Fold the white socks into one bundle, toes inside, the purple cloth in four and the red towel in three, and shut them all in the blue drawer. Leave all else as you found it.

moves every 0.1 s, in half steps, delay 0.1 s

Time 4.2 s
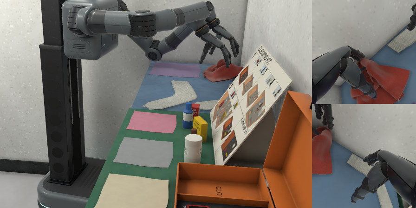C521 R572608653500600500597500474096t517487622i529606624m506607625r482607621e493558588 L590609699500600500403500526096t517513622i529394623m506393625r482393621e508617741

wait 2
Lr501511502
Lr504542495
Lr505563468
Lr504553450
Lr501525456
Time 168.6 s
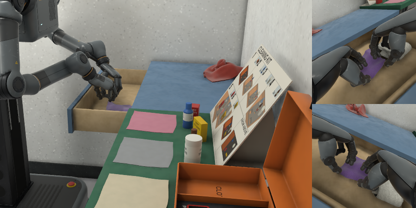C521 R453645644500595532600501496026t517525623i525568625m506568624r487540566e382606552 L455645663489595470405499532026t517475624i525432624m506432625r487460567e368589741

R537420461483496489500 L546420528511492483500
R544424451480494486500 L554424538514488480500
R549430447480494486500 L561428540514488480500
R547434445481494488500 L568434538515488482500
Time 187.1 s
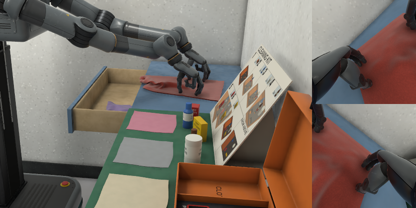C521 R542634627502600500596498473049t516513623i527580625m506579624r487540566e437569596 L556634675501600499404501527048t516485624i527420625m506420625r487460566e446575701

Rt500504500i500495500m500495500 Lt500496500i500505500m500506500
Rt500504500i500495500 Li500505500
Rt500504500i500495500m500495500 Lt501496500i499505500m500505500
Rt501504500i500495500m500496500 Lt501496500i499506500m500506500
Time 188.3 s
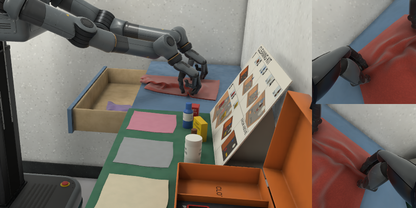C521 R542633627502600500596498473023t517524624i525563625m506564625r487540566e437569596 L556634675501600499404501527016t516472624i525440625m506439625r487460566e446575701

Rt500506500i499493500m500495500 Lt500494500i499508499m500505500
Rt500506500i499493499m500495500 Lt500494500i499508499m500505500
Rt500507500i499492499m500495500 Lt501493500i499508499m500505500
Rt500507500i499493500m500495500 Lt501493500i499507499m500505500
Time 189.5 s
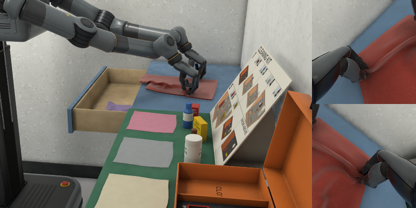C521 R542633627502600500596498473002t517532625i524551625m506551625r487540565e437569596 L556634675501600499404501527000t516465624i524449625m506449625r487460563e446575701

Rr500500497
Rr500500497 Lr500500497
R499506498t505539482m500485491r500500497
R499500498r500500497 L500498500r500499497
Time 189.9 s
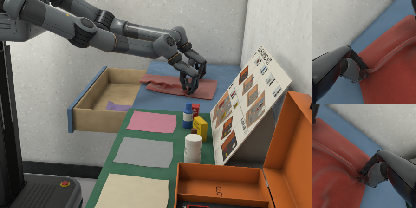C521 R542633627502600500596498473001t516533625i524551625m506551625r487540561e437569596 L556634675501600499404501527000t516465625i524449625m506449625r487460560e446575701

R499490498i498480490r500500497 L500488500
R500476500m500484490 L501474502r500499498
R500464500r500501498 L500462500r500499498
R500466500 L500466500
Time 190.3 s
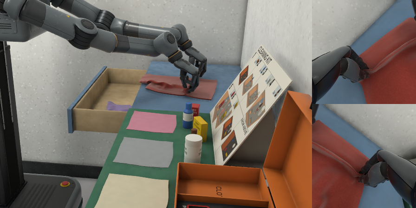C521 R542629627501600500596499473001t516534624i524552625m506551625r487540558e438569592 L556629675501600500404501527000t516465625i524449625m506449625r487458557e445575703

R499476498r500501499 L500476500r500499499
Ri498478490r500501499
R500498500r500501499 L500498500
Rr500501499
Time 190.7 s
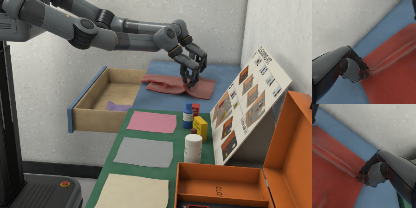C521 R542626627501600500596499473001t516534624i524552625m506551625r487542557e438569591 L556626675501600499404501527000t516465625i524449625m506449625r486457556e446575704

Rr500501499
R498498501 L498496501
R497486503499500498500 L494486502499498498500
R493470505498498494500 L490470508498498494500
R485444512499496490500 L477446514498496488500
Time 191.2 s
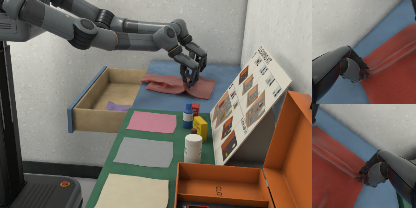C521 R542624628502600499596497473001t516534624i524552625m506551625r486543556e438570588 L555624676502600499404502526000t516465625i524449625m506449625r486457556e444576707

R477424519497494486500 L467426522497494486500
R468420528495492485500e499504460 L457422530497494484500
R458426538495494485500e498502471 L448426539497494484500e451518570
R451438549498494488500e497504484 L439438551496494489500
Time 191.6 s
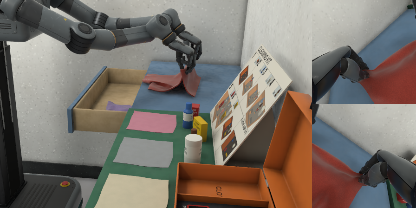C521 R537608633514599497597486478001t517534624i524552625m506551625r486543556e437571579 L548609681514599497404514522000t516465624i524449625m506448625r486457556e434582721

R446448557499494490500 L434446559497494491500
R438452560497494491500 L430452561497494492500
R436454560497494492500 L428454561497494492500
R435458561497494492500 L427460564497496492500
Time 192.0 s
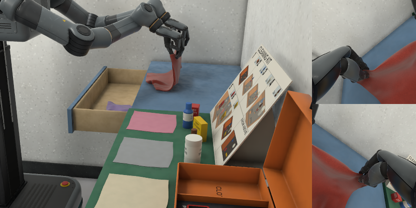C521 R524596645522597496596477483001t517534624i524552625m506551625r486543556e436573580 L533597694522597496404522517000t516465624i524449625m506448625r486457556e419584735

R433466562498496494500 L425468564500496494500
R431478562501496496500e498504524 L423478563501496496500
R427486564499496496500e497504527 L419486565499496498500
R424490563499496498500e494506532 L416492563500496500500
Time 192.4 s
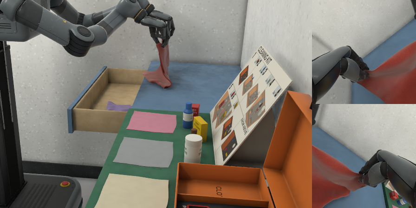C521 R510589659527596496595473486001t517534624i524552625m506551625r486543556e436574585 L517590708528596496405528514000t516465624i524449625m506448625r486457556e401585745

R424492561499496498500 L418492563500496500500
R423496559499496498500 L417498561
R422502555500496500500 L419506558500498500500
R424516544e495502523 L421518547499498503500
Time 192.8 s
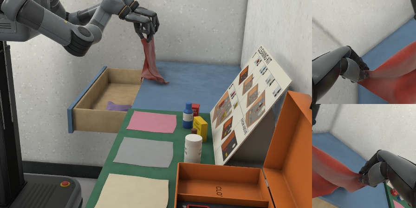C521 R492588672529596497595471489001t517534624i524552625m506551625r486543556e433577593 L498589721529596497405529512000t516465624i524449625m506448625r486457556e380584749

R428528531499498504500e501494510 L427528534499498504500
R449528518e505492502 L446528521
R467522509501500504500e508490499 L465524510501500504500
R484512503501500504500e506492498 L482514504
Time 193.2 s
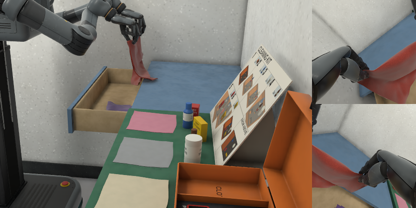C521 R479593678527596497596473490001t517534624i524552625m506551625r486543556e434575594 L484594728527596497404528510000t516465624i524449625m506448625r486457556e365585747

hold
hold
hold
hold
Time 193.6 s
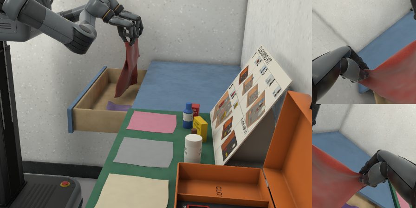C521 R478594679526597498596474490001t517534624i524552625m506551625r486543556e434575594 L483595728526596497404526511000t516465624i524449625m506448625r486457556e364585747

hold
hold
hold
hold
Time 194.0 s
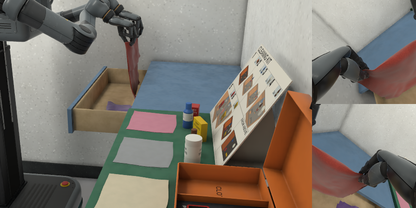C521 R478594679526597498596474490001t517534624i524552625m506551625r486543556e434575594 L483595728526596497404526511000t516465624i524449625m506448625r486457556e364585747

hold
hold
hold
hold
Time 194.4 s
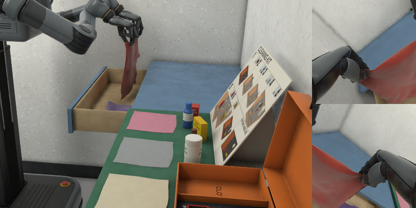C521 R478594679526597498596474490001t517534624i524552625m506551625r486543556e434575594 L483595728526596497404526511000t516465624i524449625m506448625r486457556e364585747

hold
hold
hold
hold
